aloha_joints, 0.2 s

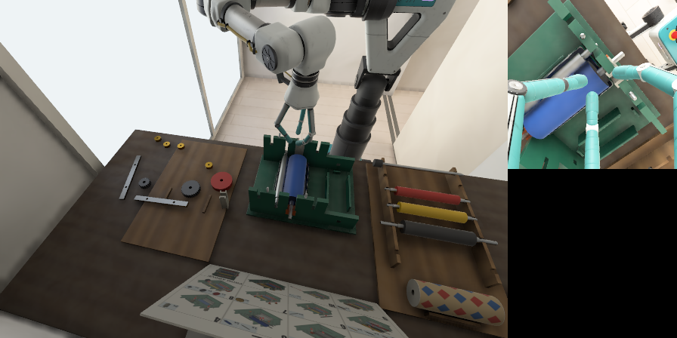R joints 109 66 -106 112 -83 90 115, 424 -275 152, -8 -1 -100, -34 94 1, 27, tips 0 -13 200, 29 17 200, -11 6 200. Torso joints 314. Base. Camera 947 -266 644, -61 -17 -77, -22 97 -4
[1.900, 1.158, -1.841, 1.963, -1.443, 1.574, 2.012, 0.15, 0.000, -0.013, 0.200, 0.029, 0.017, 0.200, -0.011, 0.006, 0.200, 0.314, 0.000, 0.000, 0.000]

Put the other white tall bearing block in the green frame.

[1.878, 1.182, -1.841, 1.762, -1.448, 1.562, 2.115, 0.15, 0.000, -0.013, 0.200, 0.029, 0.017, 0.200, -0.011, 0.006, 0.200, 0.314, 0.000, 0.000, 0.000]
